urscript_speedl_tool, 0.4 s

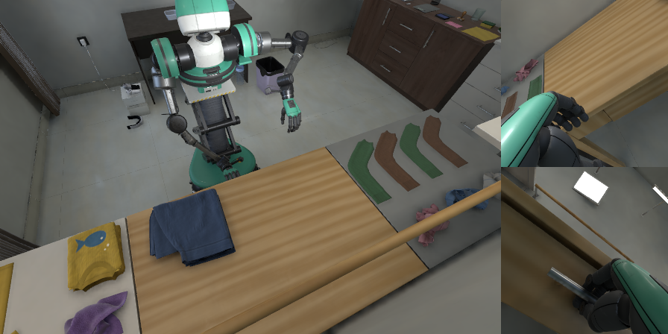R -44 1031 652, 40 34 -85, 14 -94 -31, 0, tips 14 48 121, 23 47 122, 4 50 122, -12 47 120, -27 53 108. L 190 830 895, -6 99 -10, -41 7 91, 56, tips 15 -11 124, 21 -82 126, 4 -82 125, -12 -82 122, -28 -85 109. Base. Camera 1738, 1 80 61, 100 -1 0

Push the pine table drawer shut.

speedl(in_tool([0.000, 0.004, 0.011, 0.00, 0.00, 0.00]), a=5) # right
rq_move(255) # right
set_thumb([0.000, 0.000, 0.000]) # right
set_index([0.000, 0.000, 0.000]) # right
set_middle([0.000, 0.000, 0.000]) # right
set_ring([0.000, 0.000, 0.000]) # right
set_little([0.000, 0.000, 0.000]) # right
speedl(in_tool([0.000, 0.000, 0.000, 0.00, 0.00, 0.00]), a=5) # left
rq_move(105) # left
set_thumb([0.000, 0.000, 0.000]) # left
set_index([0.000, 0.000, 0.000]) # left
set_middle([0.000, 0.000, 0.000]) # left
set_ring([0.000, 0.000, 0.000]) # left
set_little([0.000, 0.000, 0.000]) # left
set_base([0.000, 0.000, 0.000])
